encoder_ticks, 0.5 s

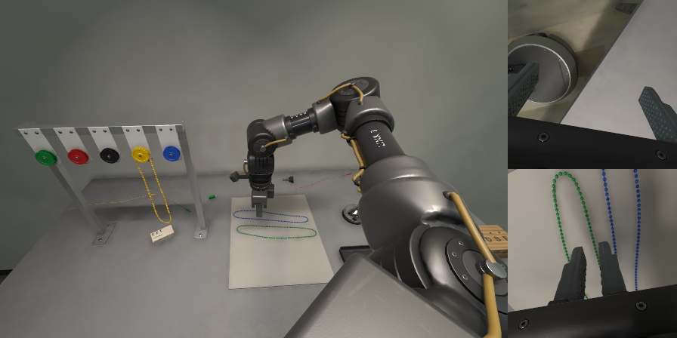R joints 106 53 -126 107 -66 3 -83, 476 -406 86, 0 0 -100, 70 -71 0, 16. L joints 135 46 -130 123 -70 22 -130, 440 340 255, 0 0 -100, 94 -34 0, 110. Torso joints 729. Base. Camera 115 -58 640, 60 -53 -60, -67 -75 0
3255,2649,617,3265,1301,2077,1106,16,3579,2571,573,3444,1254,2300,568,110,729,0,0,2048

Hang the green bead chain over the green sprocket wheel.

3165,2646,648,3234,1328,2028,1080,16,3587,2570,575,3441,1249,2309,566,110,724,0,0,2048
